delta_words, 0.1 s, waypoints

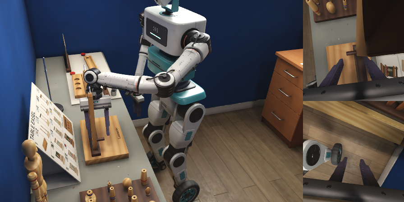R -72 1242 1773, 0 100 0, -51 0 86, 42. L -210 822 1009, 8 95 -29, -96 -1 -28, 68. Base. Camera 1728, 1 54 84, 100 -3 0

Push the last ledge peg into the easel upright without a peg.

R left 1 tipaway 0 L right 47 up 20 away 32 tipaway 1 B500500500
